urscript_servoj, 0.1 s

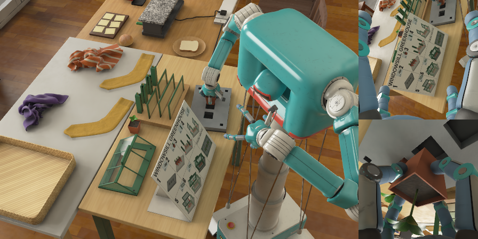R joints -25 48 -28 127 20 -99 76, 103 -403 98, -21 -28 -94, 79 -61 1, 42, tips 0 -27 123, 29 0 123, 0 29 123, -30 0 123. L joints 39 67 -20 129 -56 64 -118, 314 145 518, -11 -85 -51, -99 5 13, 126, tips 0 73 123, 73 0 123, 0 -73 123, -73 0 123. Torso joints 663. Base. Camera 920 878 1564, -30 -61 -73, -88 48 -3
servoj([-0.4380, 0.8437, -0.4833, 2.2162, 0.3572, -1.7207, 1.3193]) # right
rq_move(169) # right
set_thumb([0.000, -0.027, 0.123]) # right
set_index([0.029, 0.000, 0.123]) # right
set_middle([0.000, 0.029, 0.123]) # right
set_ring([-0.030, 0.000, 0.123]) # right
servoj([0.6809, 1.1689, -0.3563, 2.2542, -0.9820, 1.1187, -2.0636]) # left
rq_move(0) # left
set_thumb([0.000, 0.073, 0.123]) # left
set_index([0.073, 0.000, 0.123]) # left
set_middle([0.000, -0.073, 0.123]) # left
set_ring([-0.073, 0.000, 0.123]) # left
set_torso([0.663])
set_base([0.000, 0.000, 0.0000])

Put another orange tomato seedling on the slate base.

servoj([-0.4369, 0.8325, -0.4886, 2.1843, 0.3526, -1.6926, 1.3123]) # right
rq_move(199) # right
set_thumb([0.000, -0.021, 0.121]) # right
set_index([0.020, 0.000, 0.120]) # right
set_middle([0.000, 0.021, 0.121]) # right
set_ring([-0.022, 0.000, 0.121]) # right
servoj([0.6798, 1.1692, -0.3556, 2.2544, -0.9818, 1.1185, -2.0643]) # left
set_base([0.000, 0.000, -0.0004])
